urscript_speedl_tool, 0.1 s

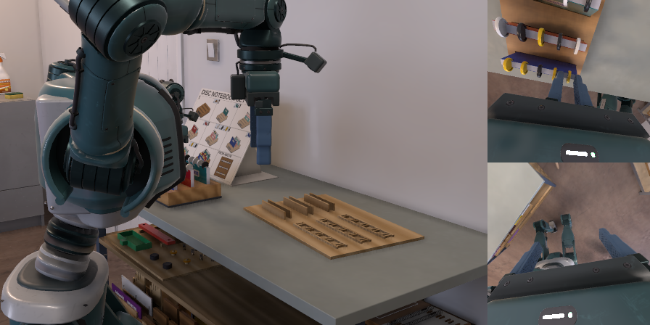R 25 207 966, 0 100 0, 6 0 -100, 110. L -206 431 1767, -1 100 0, 56 1 -83, 20. Base. Camera 546, 0 23 97, 100 0 0

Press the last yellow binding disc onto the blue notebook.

speedl(in_tool([0.000, 0.000, 0.000, 0.00, 0.00, 0.00]), a=5) # right
rq_move(0) # right
speedl(in_tool([0.001, 0.006, -0.045, 0.00, 0.00, 0.00]), a=5) # left
rq_move(208) # left
set_base([0.000, 0.000, 0.00])
